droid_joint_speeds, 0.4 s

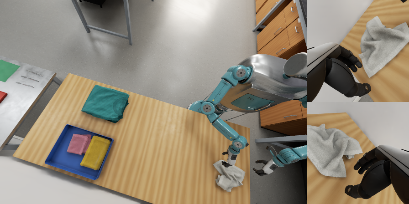R joints 59 22 -60 89 29 -75 46, 576 -87 928, 0 0 -100, 99 16 0, 42, tips 15 18 125, 21 75 125, 4 75 126. L joints 89 40 -103 97 49 -50 60, 559 158 929, 0 0 -100, -97 26 0, 42, tips 15 -18 124, 21 -75 125, 4 -75 125. Torso joints 345. Base. Camera 687 -688 1887, -37 -4 -93, -29 96 7

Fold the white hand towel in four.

[0.03, -0.24, -0.03, -0.45, -0.14, 0.18, 0.04, 0.57, 0.000, 0.000, 0.000, 0.000, 0.000, 0.000, 0.000, 0.000, 0.000, -0.04, -0.23, -0.09, -0.64, 0.57, 0.54, -0.93, 0.56, 0.000, 0.000, 0.000, 0.000, 0.000, 0.000, 0.000, 0.000, 0.000, -0.003, 0.000, 0.000, 0.000]
